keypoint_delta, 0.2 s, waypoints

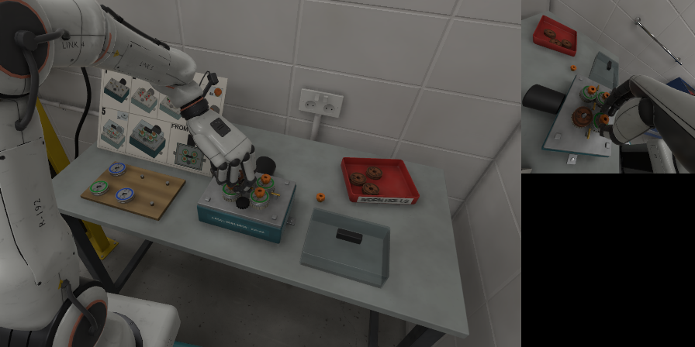R -50 569 579, -1 100 -1, 85 0 -53, 28, tips 21 41 176, 33 91 178, 9 91 178, -14 58 91, -30 56 79. Base. Camera 699, 3 68 73, 100 -4 0

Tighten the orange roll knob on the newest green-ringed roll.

R499498499499501479504501523t500500500i500500500m500500500r500500502l500500502 B500500500
